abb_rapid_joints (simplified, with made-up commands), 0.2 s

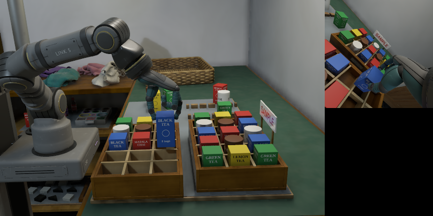R joints -86 -54 -87 71 -45 68 -19, 458 -320 160, 0 1 -100, 100 0 0, 24, tips 13 13 104, 13 63 105, 5 38 54. Torso joints 382. Base. Camera 476 -1046 415, -3 95 -31, 100 2 -4
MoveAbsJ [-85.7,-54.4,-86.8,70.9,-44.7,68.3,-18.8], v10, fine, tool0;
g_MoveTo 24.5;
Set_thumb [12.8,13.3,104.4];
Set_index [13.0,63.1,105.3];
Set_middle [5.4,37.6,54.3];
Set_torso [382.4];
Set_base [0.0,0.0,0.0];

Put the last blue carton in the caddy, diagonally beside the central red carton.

MoveAbsJ [-85.4,-56.5,-87.8,69.9,-45.3,68.1,-21.6], v150, fine, tool0;
g_MoveTo 9.8;
Set_thumb [12.7,20.2,103.8];
Set_index [13.2,56.2,104.4];
Set_middle [5.4,37.6,54.2];
Set_base [0.0,0.1,0.0];
